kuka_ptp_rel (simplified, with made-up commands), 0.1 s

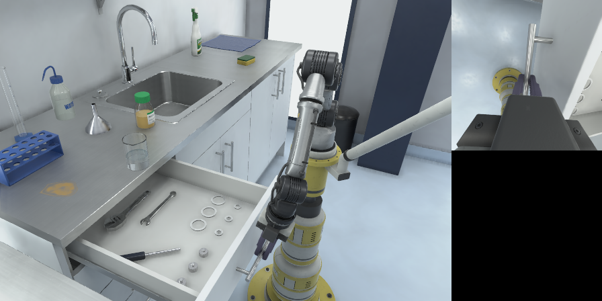R joints -50 32 26 85 -21 40 22, 337 315 34, 16 -17 -97, 69 -69 23, 12. Camera 626 878 733, -27 -81 -52, -95 31 0

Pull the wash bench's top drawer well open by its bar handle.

PTP_REL {A1 -0.94, A2 -0.04, A3 -0.17, A4 -0.02, A5 2.22, A6 -0.16, A7 -0.83}
GRIP(0.4)
